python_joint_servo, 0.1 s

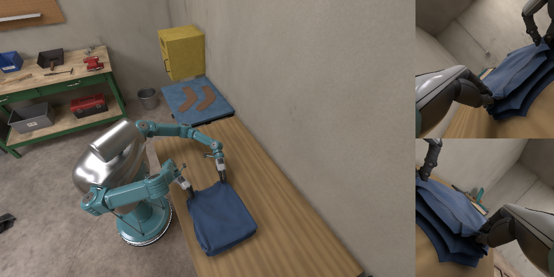R joints 122 -16 -123 104 69 -116 155, 497 -36 873, 44 -37 -82, 63 -53 57, 0, tips 16 36 125, 21 50 125, 4 49 126. L joints 70 36 -51 79 111 -44 -54, 652 97 874, 24 -52 -82, -35 74 -57, 0, tips 16 -37 126, 21 -50 126, 4 -45 125. Torso joints 178. Base. Camera 704 -497 1924, -15 65 -75, 98 20 -2
right.servo_j([2.135, -0.272, -2.142, 1.811, 1.209, -2.021, 2.700])
right.gripper.move(0.000)
right.move_thumb(0.016, 0.036, 0.125)
right.move_index(0.021, 0.050, 0.125)
right.move_middle(0.004, 0.049, 0.126)
left.servo_j([1.221, 0.635, -0.894, 1.376, 1.932, -0.760, -0.939])
left.gripper.move(0.000)
left.move_thumb(0.016, -0.037, 0.126)
left.move_index(0.021, -0.050, 0.126)
left.move_middle(0.004, -0.045, 0.125)
torso.move(0.178)
base.move(0.000, 0.000, 0.000)

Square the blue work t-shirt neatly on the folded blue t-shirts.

right.servo_j([2.133, -0.275, -2.142, 1.809, 1.209, -2.022, 2.702])
right.move_thumb(0.020, 0.077, 0.103)
right.move_index(0.018, 0.023, 0.111)
right.move_middle(0.005, 0.033, 0.117)
left.servo_j([1.214, 0.640, -0.891, 1.382, 1.933, -0.759, -0.942])
left.gripper.move(0.001)
left.move_thumb(0.021, -0.081, 0.102)
left.move_index(0.018, -0.022, 0.110)
left.move_middle(0.005, -0.033, 0.117)
